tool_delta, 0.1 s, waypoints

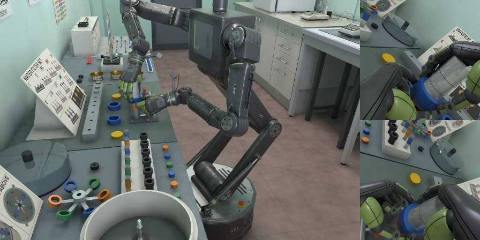R -200 520 1202, 0 100 0, -39 0 -92, 51, tips 14 14 124, 22 81 125, 4 79 125, -12 73 121, -28 75 109. L -193 551 1201, -88 22 42, 43 0 90, 29, tips 15 -19 125, 15 -79 125, 6 -45 62, -10 -43 56, -22 -42 51. Base. Camera 1409, 0 47 88, 100 -1 0

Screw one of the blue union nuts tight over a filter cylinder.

R500501500500500573485t505533492i499481496m501487497r500500500l500500500 L500500500500500500485t504483497i502519497m500501501r501501500l501501501 B500500501
